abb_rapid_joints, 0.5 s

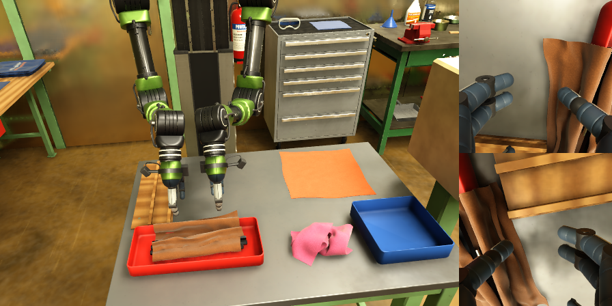R joints -22 19 90 -12 -73 -161, 607 -35 911, -3 0 -100, -100 -4 3, 49, tips 0 -33 146, 12 33 147, -12 33 147. L joints -18 15 97 -16 -76 -156, 589 84 912, -3 0 -100, 99 12 -3, 48, tips 0 33 145, 12 -32 146, -12 -32 146. Torso joints 658. Base. Camera 1353 162 1560, -84 -4 -54, -3 100 -4
T_ROB_R: MoveAbsJ [-21.7,19.3,90.4,-12.3,-73.2,-161.0], vmax, fine, tool0;
T_ROB_R: g_MoveTo 48.9;
T_ROB_R: Set_thumb [0.0,-33.4,145.7];
T_ROB_R: Set_index [11.5,32.6,146.9];
T_ROB_R: Set_middle [-11.5,32.6,147.1];
T_ROB_L: MoveAbsJ [-18.2,14.9,96.8,-15.8,-76.4,-156.3], vmax, fine, tool0;
T_ROB_L: g_MoveTo 48.4;
T_ROB_L: Set_thumb [0.0,33.4,145.0];
T_ROB_L: Set_index [11.5,-31.9,146.2];
T_ROB_L: Set_middle [-11.5,-32.4,146.3];
Set_torso [657.5];
Set_base [0.0,0.0,0.0];

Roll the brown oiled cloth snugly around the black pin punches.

T_ROB_R: MoveAbsJ [-22.4,18.4,90.3,-13.1,-71.9,-160.1], vmax, fine, tool0;
T_ROB_R: g_MoveTo 60.5;
T_ROB_R: Set_thumb [0.0,-39.1,145.7];
T_ROB_R: Set_index [11.5,38.8,146.8];
T_ROB_R: Set_middle [-11.5,38.1,147.1];
T_ROB_L: MoveAbsJ [-18.1,13.9,96.8,-16.1,-74.8,-156.0], vmax, fine, tool0;
T_ROB_L: g_MoveTo 61.7;
T_ROB_L: Set_thumb [0.0,40.3,145.0];
T_ROB_L: Set_index [11.5,-39.4,146.2];
T_ROB_L: Set_middle [-11.5,-39.1,146.2];
Set_base [0.0,-0.2,0.0];
